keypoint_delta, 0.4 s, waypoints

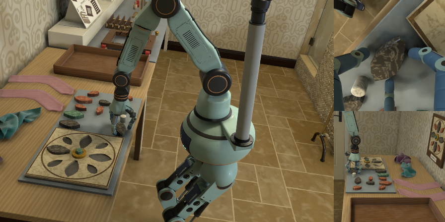R -105 888 1245, 0 100 1, -98 0 -20, 70, tips 0 -43 146, 37 22 147, -37 22 147. Base. Camera 921, 6 53 85, 99 -12 0

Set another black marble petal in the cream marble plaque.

R500500501477500494522500502t500512499i487492498m513493498 B500500500
